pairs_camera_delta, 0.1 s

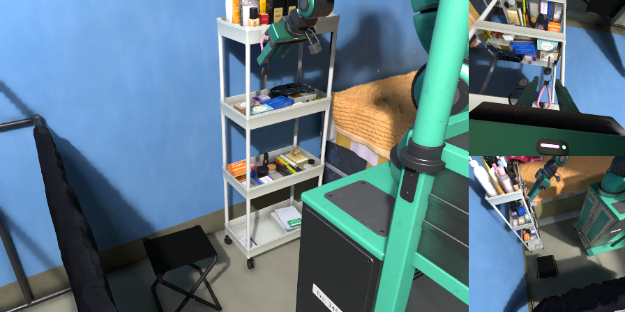R 105 -298 1221, -35 29 89, -87 25 -42, 44. Camera 1201, -2 -88 -48

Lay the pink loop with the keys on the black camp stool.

position x=-2 y=+2 z=+7
